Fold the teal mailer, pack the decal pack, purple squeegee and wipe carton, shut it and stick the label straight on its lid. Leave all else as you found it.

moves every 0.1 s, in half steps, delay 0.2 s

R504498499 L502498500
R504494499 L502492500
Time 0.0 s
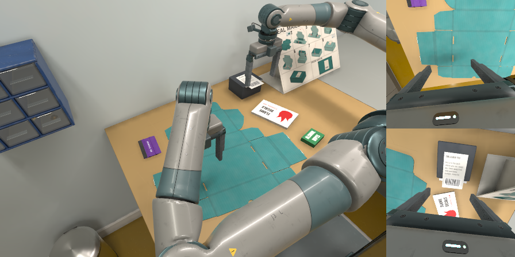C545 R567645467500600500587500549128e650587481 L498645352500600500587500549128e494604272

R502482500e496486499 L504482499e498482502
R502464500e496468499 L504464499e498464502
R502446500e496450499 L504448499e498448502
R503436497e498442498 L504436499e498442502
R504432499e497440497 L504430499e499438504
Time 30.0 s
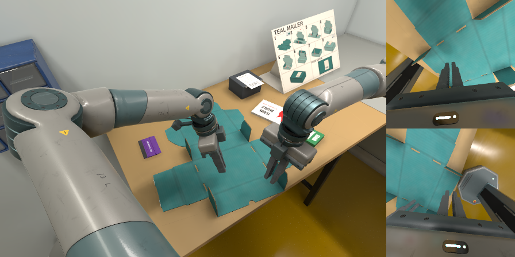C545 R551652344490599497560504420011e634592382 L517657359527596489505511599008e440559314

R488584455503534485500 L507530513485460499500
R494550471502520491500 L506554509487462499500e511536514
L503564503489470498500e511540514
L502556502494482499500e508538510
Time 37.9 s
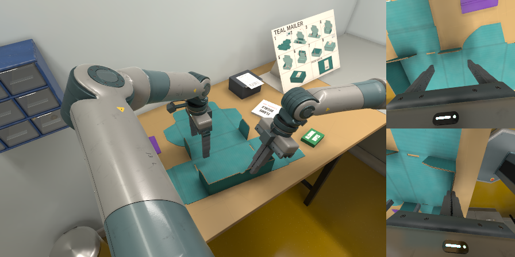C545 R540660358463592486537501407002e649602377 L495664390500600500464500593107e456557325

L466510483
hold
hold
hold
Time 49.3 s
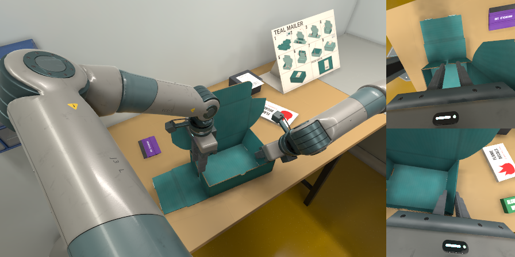C545 R553663378478584549592501539023e644597380 L497656363493600502461495592036e447545315

hold
hold
hold
R506514507500502498494
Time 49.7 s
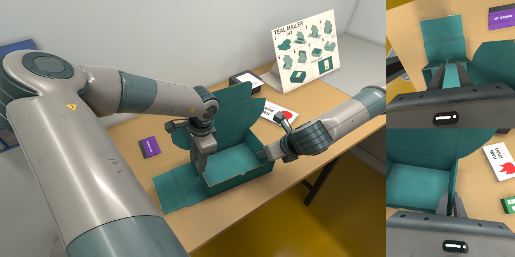C545 R553664378478584549592501540016e645598379 L497656363493600502462495592036e447545315

hold
hold
R504512507499500496504
hold
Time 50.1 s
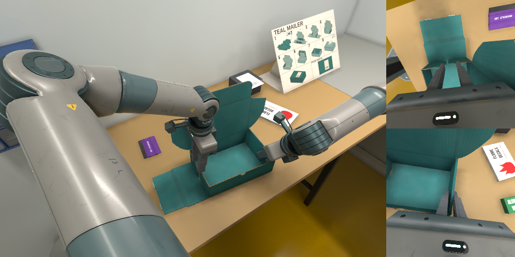C545 R554664378478584549592501539014e646598379 L497656363493600502462495592036e447545315

hold
hold
hold
hold
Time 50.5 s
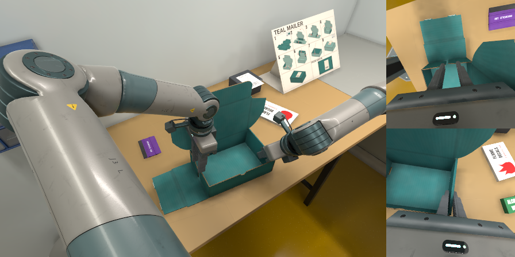C545 R554665379478584549592501540012e645598379 L497656363493600502462495592036e447545315

hold
L501532485
L503512485491502496500
L507490484491506494495
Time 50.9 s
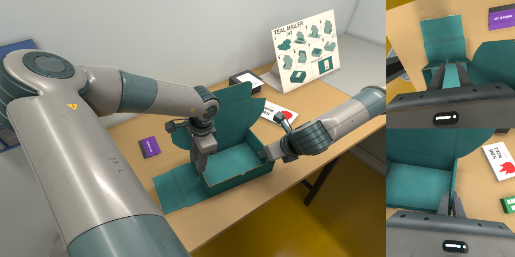C545 R554665379478585549592501540011e645598379 L497656363493600502461495592036e447545315

L516478488492516493500
L524474499497528495491
L530474508501538496500
L535480511503544497495
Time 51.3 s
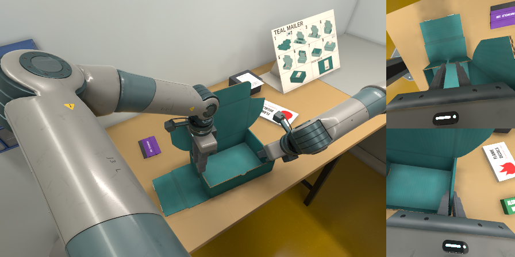C545 R554665379478585548592501540011e646598379 L498654361495600500467499594025e446544314

L535484513505546497500
L535484511505546497495e512494508
L535484511505546497500
L533484513505546497495
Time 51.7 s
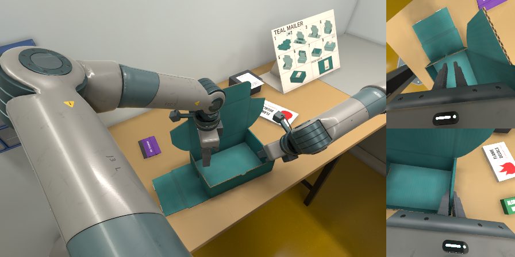C545 R554665379478585548592501540010e646598379 L504651363496600502490497599020e447544315

L533484513505546497500
L535484513505546497497
L535484511505546497500
L537486511507546496495
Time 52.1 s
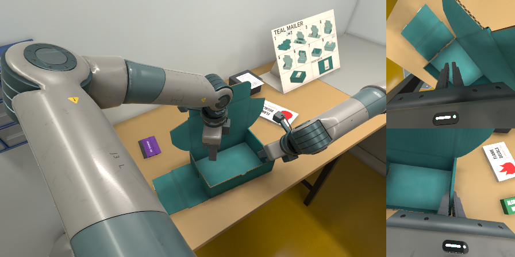C545 R554665379478585548592501540010e646598379 L510648366500600506519494598010e449543316

L538488514507546496500
L538492516507546496500
L541496520507544496500e515510515
L543502521509544496500
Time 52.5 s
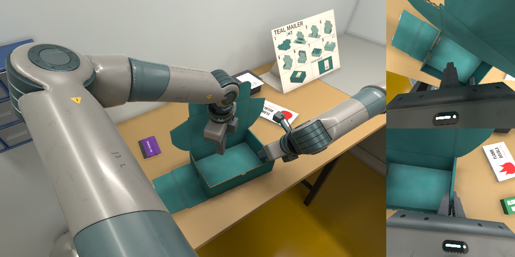C545 R554665379478585548592501540010e646598379 L516646368504599510546490588000e450544317

L546506523509544496500
L549508526511546496500
L549508526511546496500
L547508527511546496500
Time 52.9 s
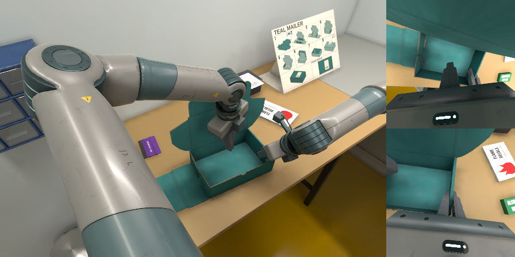C545 R554665379478585549592501540010e646598379 L524645372509599513568485572000e453546320

L546510525511544496500
L549508526511544494500
L548510525511544496500
L549508526511544496500e518532519
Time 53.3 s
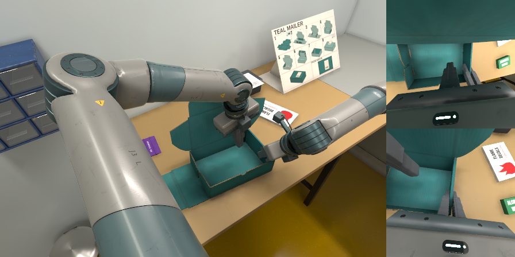C545 R554665379478585549592501540009e646598379 L534647378517597516587478545000e456552324

L549508526511546496500e523530520
L548508525511546496500
L546508525511546496500
L546510523511542494500
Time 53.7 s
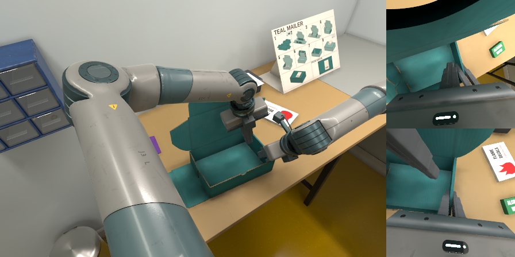C545 R554665379478585549592501540009e646598379 L542649382523596516594474521000e459556327

L535512519509532496500
L523518512505522497500
L511524504
L502534500
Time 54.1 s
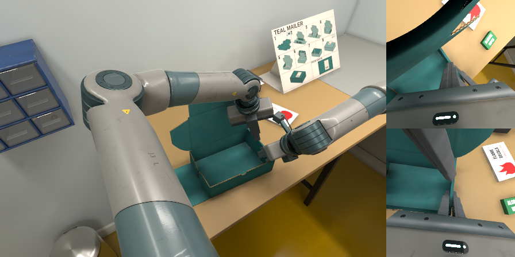C545 R554665379478585549592501540009e646598379 L550651387530594515595471495000e463562330

R500508502 L497540497
R500510502 L497552497
R501512504 L497554497
R501516504
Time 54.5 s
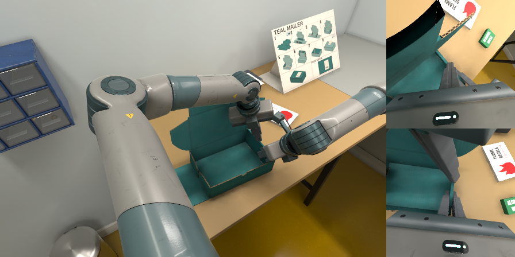C545 R554665379478585549592500540010e646598379 L551653387532593515595469489000e463565330

R499516504 L497554497
R499518506
R499518506
R499516506
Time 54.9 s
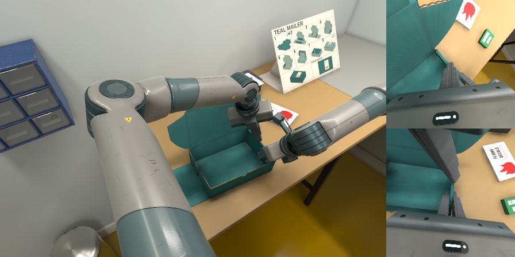C545 R554666379478584549592500540010e646598379 L551653387533593516594468489000e463566330

hold
hold
hold
hold
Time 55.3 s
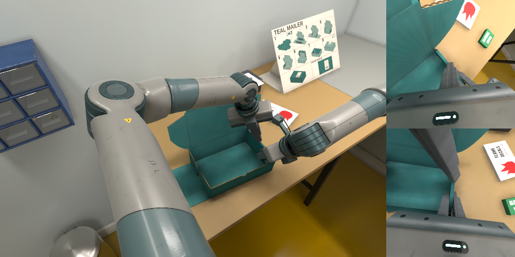C545 R554667379478585549592500540010e646599379 L551653387534593515594468489000e463567330

hold
hold
hold
R499508506 L499552496
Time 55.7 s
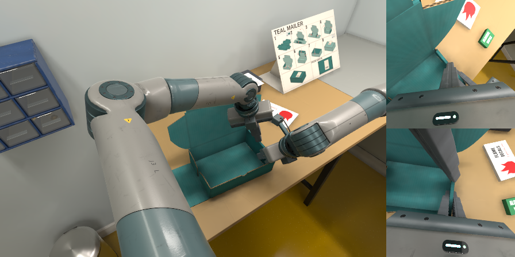C545 R554668379479585549592500540010e646599379 L551653387533593515594468489000e463567330

hold
R499510506
L499552496
hold
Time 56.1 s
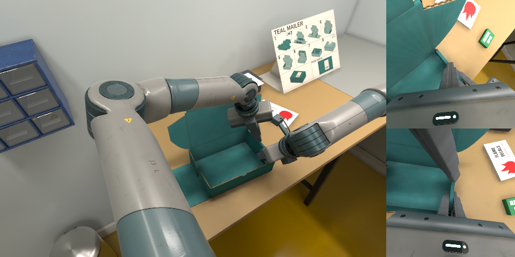C545 R554668379479585549592500540010e646599379 L551653387533593515594468489000e463567330

R499508506
hold
hold
hold
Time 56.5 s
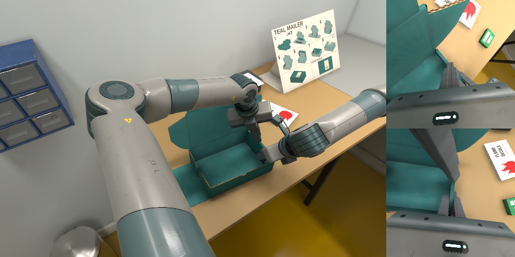C545 R554668379479585549592500540010e646599379 L551654387533593515594468489000e463567330

L502512498
L502480498e509474502
L497466495e504466499
L485458489501496504500
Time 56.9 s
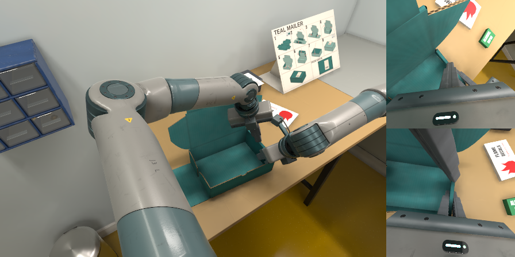C545 R554668379478585548592500540010e646599379 L551654387533593515594469489000e463567330

L455468473497490507500
R503504497500502500504 L424480461494482511500
L395488451493476514500
R502504500500500500490 L382490445491474516500e443458455
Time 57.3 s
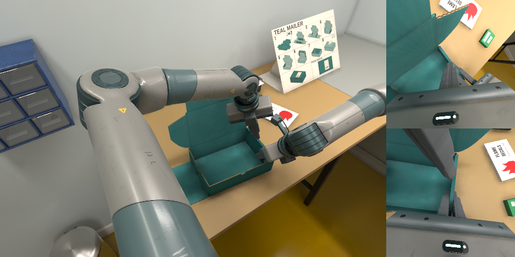C545 R554669380479585548592500540010e645599379 L547648385529595515596472493000e461560329

L377490442489472517500e440460449
R502506500 L377490440487472517500e444462448
R502512500 L377490440487472517500e444468447
R502518500 L375490441489472517500e448470446
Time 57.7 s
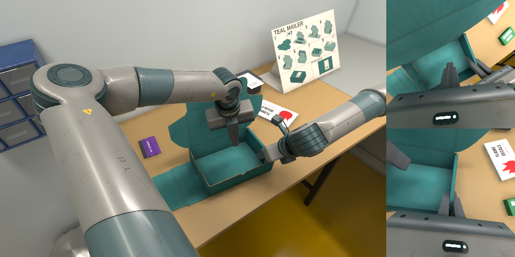C545 R554669380479585548592501540009e646600379 L526646376517598514598481511000e451553321

R502520500 L375494441489474517500
L377500440489474517500
L379510442489478515500
L384524443490482510500e447508442
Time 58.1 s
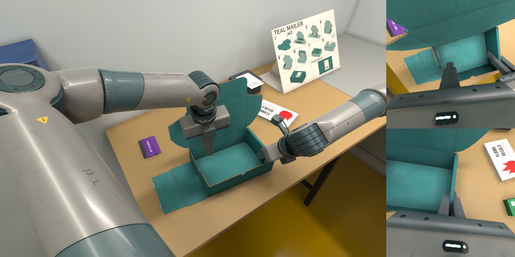C545 R554669380479585548592501540009e646600379 L504644365506599509596492528000e440547310

L388538444491488506500e444518438
L392550443e446528438
L398560444494496501500
L402566445
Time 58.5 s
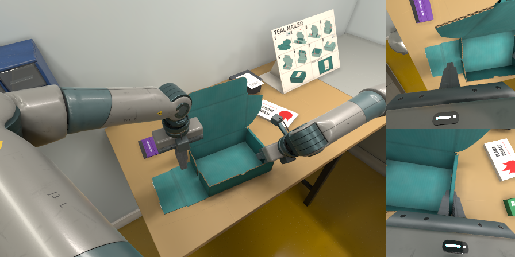C545 R554669380479585548592501540009e646600379 L483649355500600504592499538000e430547299

L405568447496500499500e444566428
L410566450496500499500e451568431
L437544464496500501500e467548452
L470522482
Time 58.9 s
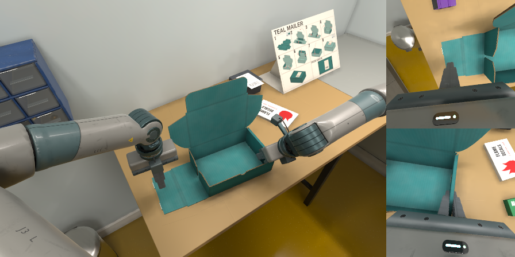C545 R554669380479585548592500540009e646600379 L465661346500600501592499539000e419555286

hold
hold
hold
hold
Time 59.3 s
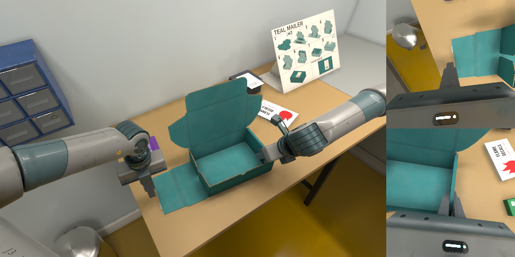C545 R554669380479585548592500540009e646600379 L459665342500600500592500539000e415561279

hold
L500522498
L500542498500498500500
L500548498
L502534500
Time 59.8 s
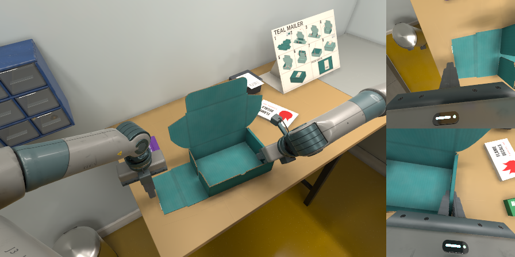C545 R554669380479585548592500540009e646600379 L459667342499600500592501539000e415562280

L511518502
L518504506
L518502506
L513500505
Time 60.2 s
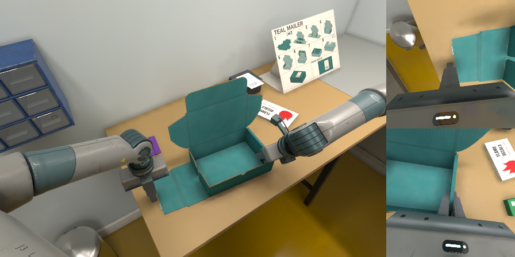C545 R554669380479585548592500540009e646600379 L459673342499600500592501540000e416566282

L511488504
L513472503
L518458506e502474500
L522450508
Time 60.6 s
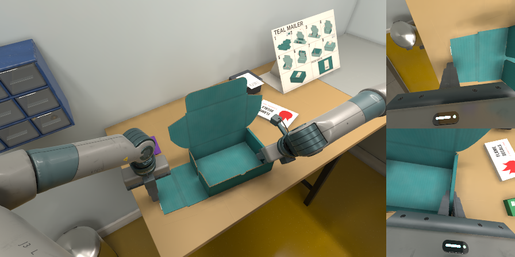C545 R554669380479585548592500540009e646600379 L460672343499600499592501540000e416566283

L531446512
L538448514
L545458519
L549472520
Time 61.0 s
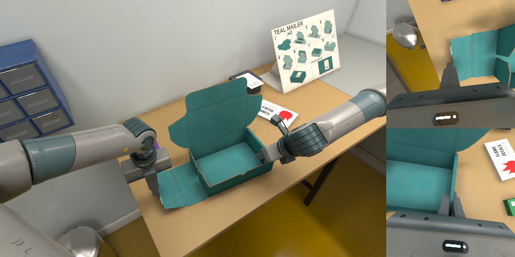C545 R554669380479585548592500540009e646600379 L462664344498600499592502540000e417561283

L554492521
L554512521
L549534520e524516544
L541536518
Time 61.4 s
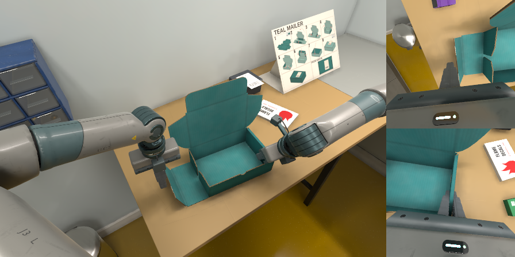C545 R554669380479585548592500540009e646600379 L470659347499600500592501540000e419558287

L535516513
L531484512
L533458513
L541448518
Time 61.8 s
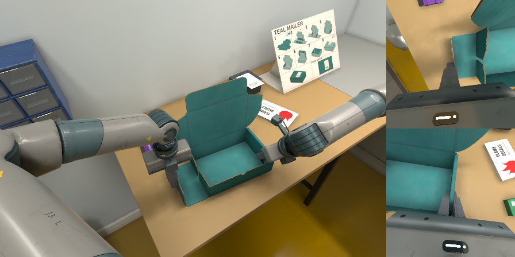C545 R554669380479585548592500540009e646600379 L476664350499600500592501540000e424560294

L554448523
L565450527502500500500e537470541
L569460528509500502500e539468541
L567470525515500505515
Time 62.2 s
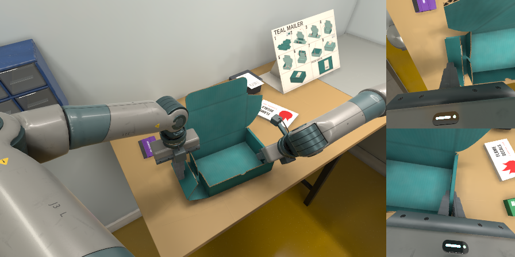C545 R554669380479585548592500540009e646600379 L484655353499600500592501540000e427556298

L559484516525500511500
L549496510533500513527
R502518500502502500500 L540508504538502516500
L533516501538502516515
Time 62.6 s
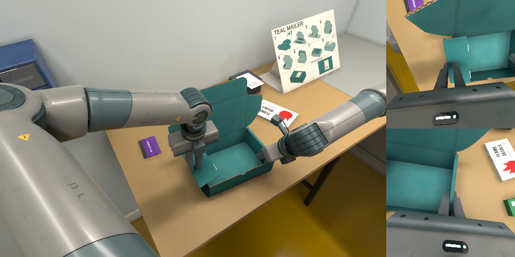C545 R554669380478585548592501540009e646600379 L495651357494599511592501540029e434550305

L529522500536502515500
L525528501532500514495
L520530500527500511500
L514532499522500510496
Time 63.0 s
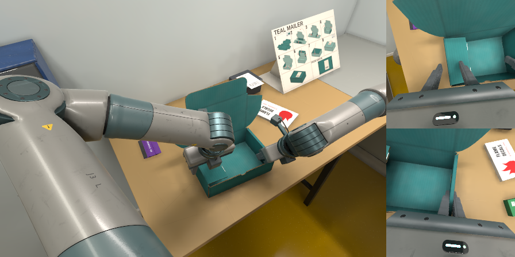C545 R554669380479585548592500540009e646600379 L501653358485593534592500540054e439551310

L508532498518500508500e522540528
L503534497513500505500e517536521
L497536495507500505497e507534513
L491536494502500502487
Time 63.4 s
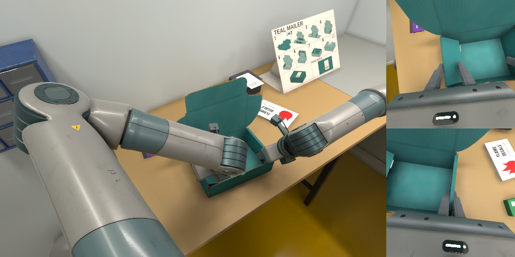C545 R554669380479585548592500540009e646600379 L503658358479586546592500540045e443558316

L484532493
L485530495500502498484
L481522496
L485522497500500500490
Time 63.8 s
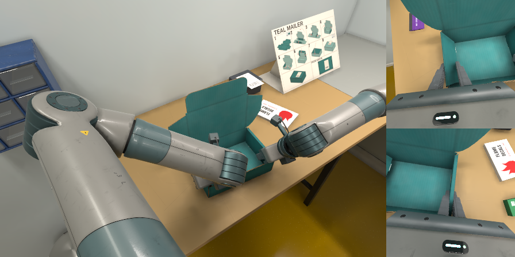C545 R554669380479585548592500540009e645600379 L501663356478585548591501540026e444563317

L487518499498500500490
L490514500
L494512501498500500496
L494512501498500500500
